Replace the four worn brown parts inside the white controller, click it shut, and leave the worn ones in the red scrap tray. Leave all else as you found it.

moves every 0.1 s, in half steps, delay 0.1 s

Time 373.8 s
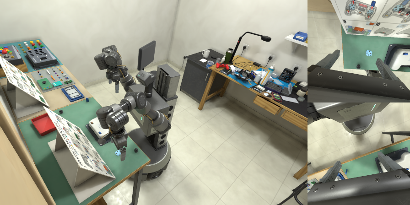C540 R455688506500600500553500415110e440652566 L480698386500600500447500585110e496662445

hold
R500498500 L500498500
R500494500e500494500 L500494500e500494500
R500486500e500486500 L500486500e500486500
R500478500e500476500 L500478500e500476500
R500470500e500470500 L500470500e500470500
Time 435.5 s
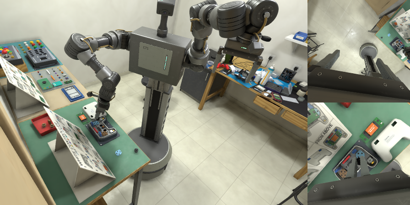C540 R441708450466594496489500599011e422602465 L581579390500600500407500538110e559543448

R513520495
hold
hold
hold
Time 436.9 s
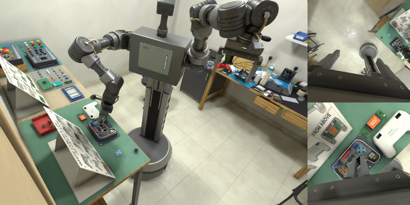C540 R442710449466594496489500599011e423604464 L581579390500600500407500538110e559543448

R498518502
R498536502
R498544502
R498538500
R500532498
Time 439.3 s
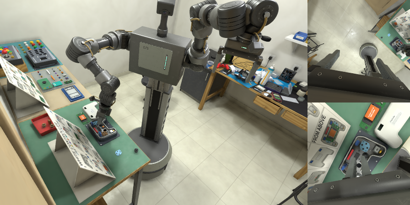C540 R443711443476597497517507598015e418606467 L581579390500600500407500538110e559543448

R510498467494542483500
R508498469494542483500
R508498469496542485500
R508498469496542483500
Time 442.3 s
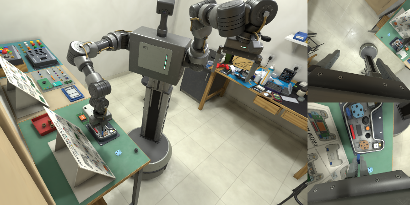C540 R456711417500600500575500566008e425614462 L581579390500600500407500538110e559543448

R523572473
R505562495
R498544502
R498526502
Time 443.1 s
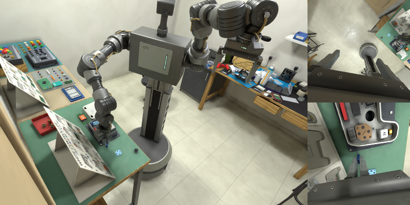C540 R459724414500600500575500566008e432624460 L581579390500600500407500538110e559543448

R498500502500500500533
hold
R500500500
hold
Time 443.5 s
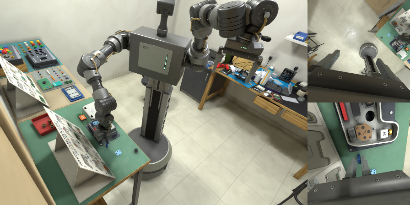C540 R459724414500600500575500566037e432624460 L581579390500600500407500538110e559543448

hold
hold
hold
hold
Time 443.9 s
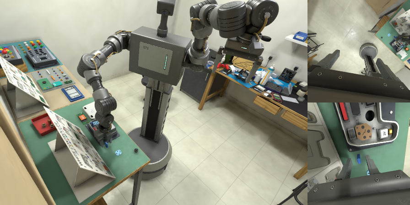C540 R459724414500600500575500566041e432624460 L581579390500600500407500538110e559543448

hold
R500484504500498500500
R497466510500492500500
R487456527500480500500
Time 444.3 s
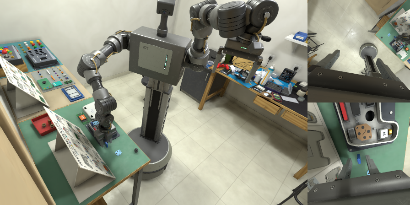C540 R459722414500600500575500566041e430622460 L581579390500600500407500538110e559543448

R480458546500468500500
R475468557500460500500
R474476561500456500500e444460527
R472484561500454500500e450466528
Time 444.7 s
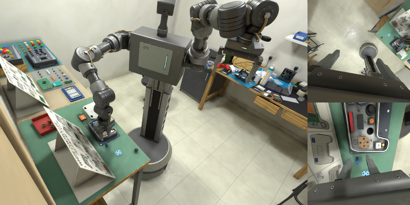C540 R455715422500600500559501581041e420614464 L581579390500600500407500538110e559543448

R475490557502458500500e454472527
R483514538502470500500e474502515
R492538519e492524503
R499550506e503530494
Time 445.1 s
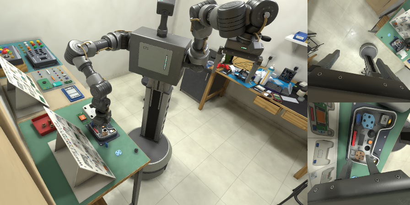C540 R451715432500600500538500593041e415613468 L581579390500600500407500538110e559543448

R500538500e507524495
R500520498
R500508500
hold
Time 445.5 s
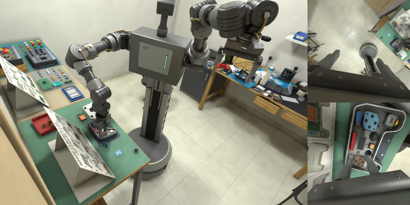C540 R451722432500600500538500593041e416616467 L581579390500600500407500538110e559543448

hold
hold
R500500500500500500491
hold
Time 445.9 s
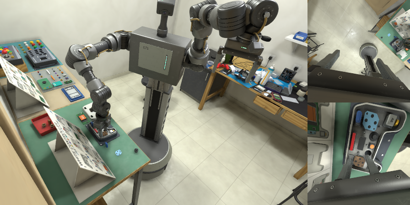C540 R451722432500600500538500593041e416616467 L581579390500600500407500538110e559543448

hold
hold
R500490500
R500474500
R487456506500502498500
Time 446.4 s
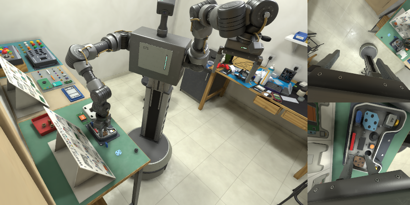C540 R451721432500600500538500593036e415615467 L581579390500600500407500538110e559543448

R461442519500504500500
R431448534500510500500
R406470545500512500500
R391492553500516498500e417488570
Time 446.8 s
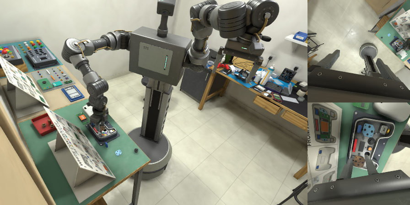C540 R443711436500600500541500591036e405609475 L581579390500600500407500538110e559543448

R385502552500516500500e420490575
R385504550500514500500e426494578
R383506548502514500500e434502575
R382502540500512500500e438508577
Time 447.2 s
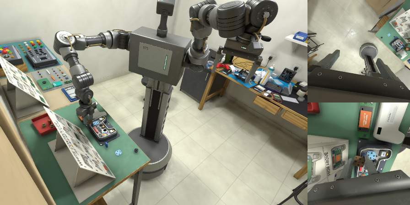C540 R421711446500600500550500587036e390608490 L581579390500600500407500538110e559543448

R379502534500512502500e442516578
R378502525500508502500
R375500517500508500500
R378500511500506500500
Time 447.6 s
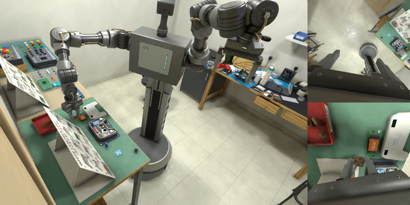C540 R398712452500600500556500583036e381610503 L581579390500600500407500538110e559543448

R378500509e480516536
R376500507500504502500
R374500507500506502500
R376508507e498530502
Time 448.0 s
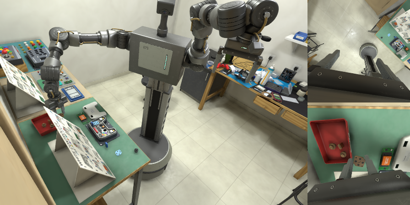C540 R375712454501600500558500581036e379613508 L581579390500600500407500538110e559542448

R382520508500504502500e503538488
R406532507e511540479
R441536503500502502500e513532477
R476532501
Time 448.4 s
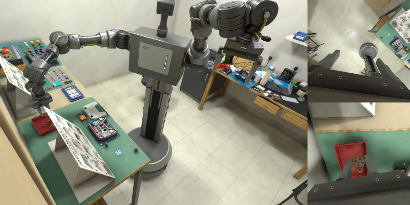C540 R354716456500600500561500580036e380620505 L581579390500600500407500538110e559543448

R492518501
hold
hold
hold
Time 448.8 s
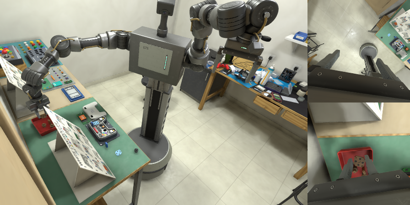C540 R352719456500600500561500579036e380622504 L581579390500600500407500538110e559543448

R502500498
hold
hold
hold
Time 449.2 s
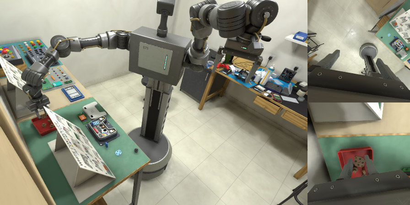C540 R352719456500600500561500579036e381622504 L581579390500600500407500538110e559543448

R502520500
R502540498
R502552498
R502544496
R502528500
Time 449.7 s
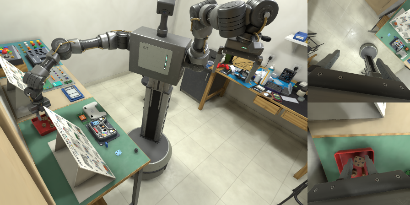C540 R353726455500600500561500579036e382627502 L581579390500600500407500538110e559543448

hold
hold
hold
hold
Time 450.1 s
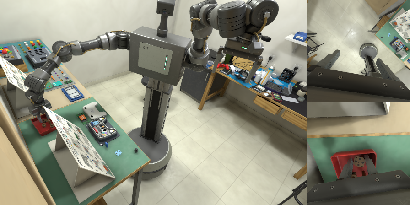C540 R353728455500600500561500579036e382628501 L581579390500600500407500538110e559543448

R500500500500500500510
R500500500500500500508
hold
hold
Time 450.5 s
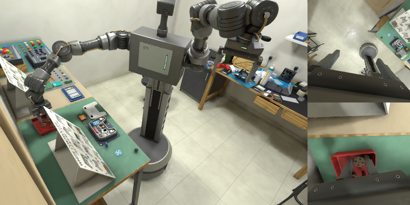C540 R353728455500600500561500579044e382628501 L581579390500600500407500538110e559543448

hold
hold
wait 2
R500482500
R502462500
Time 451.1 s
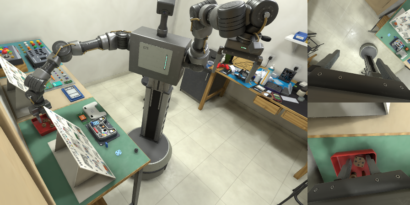C540 R353728455500600500561500579044e382628502 L581579390500600500407500538110e559543448

R512430497500496500500
R530416500500490500500
R565428496500478500500e484434528
R599456496500466500500e489454525
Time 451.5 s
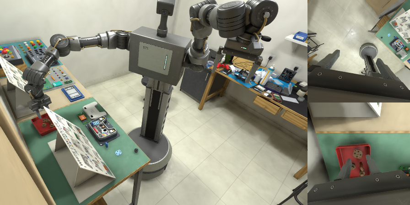C540 R358714455500600499556501583044e379617507 L581579390500600500407500538110e559543448

R620482494502458498500e497470508
R624494493502456498500
R624500491500456498500
R626502493500456500500
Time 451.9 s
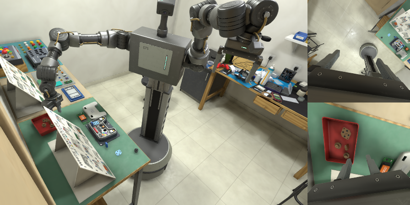C540 R381712453500600500530500595044e379613507 L581579390500600500407500538110e559543448

R624500495500456500500
R626498493500456500500e523492459
R626500493500456498500e528492453
R624500493500458498500e535496446
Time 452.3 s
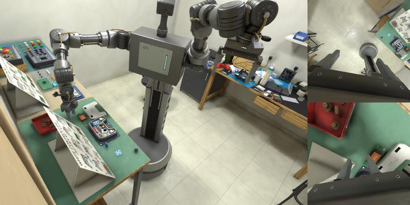C540 R405712452499600500501500600044e383612500 L581579390500600500407500538110e559543448

R622502489500458498500e544498437
R619500482500456500500
R617500470500456500500
R610500457500456500500
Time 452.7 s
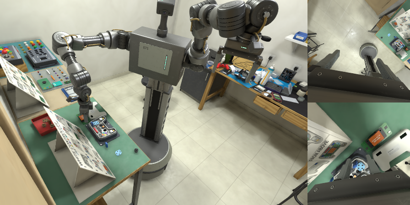C540 R428712449500600500473500596044e392611487 L581579390500600500407500538110e559543448

R602498440500458498500
R595500429500456500500
R594500421500456500500e598496423
R593500417500456500500
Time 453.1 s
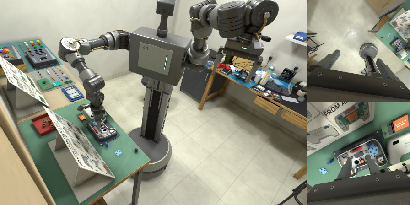C540 R447712436500600500446500584044e409612472 L581579390500600500407500538110e559543448

R591498416500458500500
R591500416500458500500
R589504416498458500500
R587512418498458500500
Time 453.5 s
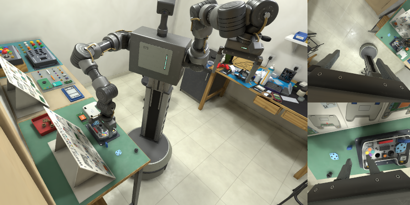C540 R464712420500600500425499566044e430613460 L581579390500600500407500538110e559543448

R582526423498460500500
R573540432500464500500
R550546454500476500500
R525544475498488500500
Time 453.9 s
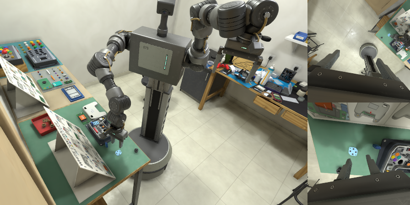C540 R478719407500600501411500546044e452620455 L581579390500600500407500538110e559543448

R505528493e510532499
R498512500
hold
R498498502500500500500
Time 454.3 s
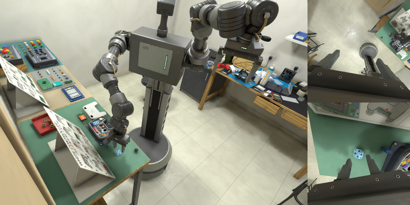C540 R479722406500600500411500545044e453624455 L581579390500600500407500538110e559543448

hold
hold
hold
R498500500
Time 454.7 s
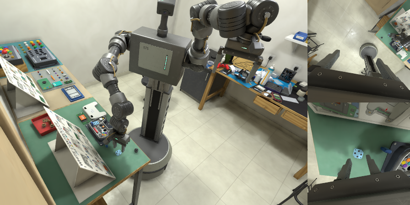C540 R479722406500600500411500545044e453624455 L581579390500600500407500538110e559543448

hold
hold
hold
R500516500
R500532498
